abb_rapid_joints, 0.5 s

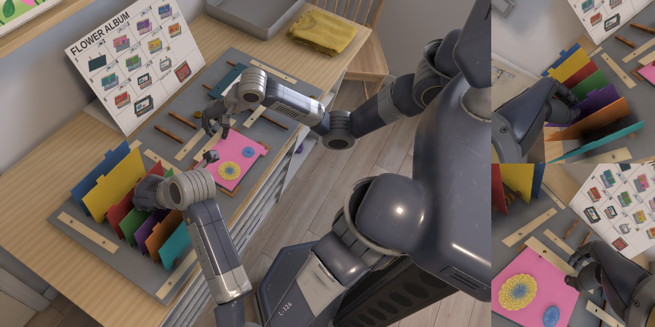R joints -11 35 -18 84 0 -91 24, 538 -25 79, -14 0 -99, 99 9 -14, 18, tips 15 29 125, 24 64 125, 6 62 125, -10 42 57, -22 42 52. L joints 68 59 -78 109 44 -77 31, 500 273 144, 0 0 -100, -100 1 0, 0, tips 15 -38 125, 24 -52 126, 6 -52 126, -10 -40 66, -22 -39 59. Torso joints 601. Base. Camera 161 547 941, 24 -51 -83, -85 -53 7
T_ROB_R: MoveAbsJ [-10.6,35.2,-18.3,84.1,0.0,-90.6,23.5], vmax, fine, tool0;
T_ROB_R: g_MoveTo 18.2;
T_ROB_R: Set_thumb [14.7,29.5,124.9];
T_ROB_R: Set_index [23.5,63.6,124.8];
T_ROB_R: Set_middle [6.0,61.7,125.1];
T_ROB_R: Set_ring [-10.2,42.5,57.3];
T_ROB_R: Set_little [-21.7,41.5,52.0];
T_ROB_L: MoveAbsJ [67.9,59.2,-78.2,108.6,43.5,-77.4,31.1], vmax, fine, tool0;
T_ROB_L: g_MoveTo 0.0;
T_ROB_L: Set_thumb [15.0,-38.1,124.6];
T_ROB_L: Set_index [23.6,-51.8,125.8];
T_ROB_L: Set_middle [6.0,-52.0,125.6];
T_ROB_L: Set_ring [-10.0,-39.8,66.0];
T_ROB_L: Set_little [-21.6,-39.4,59.2];
Set_torso [601.1];
Set_base [0.0,0.0,0.0];

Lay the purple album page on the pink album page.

T_ROB_R: MoveAbsJ [-10.5,35.0,-18.3,83.6,0.0,-90.0,23.5], vmax, fine, tool0;
T_ROB_R: g_MoveTo 3.6;
T_ROB_R: Set_thumb [14.6,37.4,123.0];
T_ROB_R: Set_index [22.7,60.6,124.3];
T_ROB_R: Set_middle [5.8,57.3,123.5];
T_ROB_R: Set_ring [-10.5,41.9,57.1];
T_ROB_R: Set_little [-21.1,41.1,52.4];
T_ROB_L: Set_thumb [20.1,-75.6,103.6];
T_ROB_L: Set_index [19.1,-33.9,116.0];
T_ROB_L: Set_middle [4.1,-34.8,113.6];
T_ROB_L: Set_ring [-9.9,-39.7,60.3];
T_ROB_L: Set_little [-20.4,-39.4,55.7];
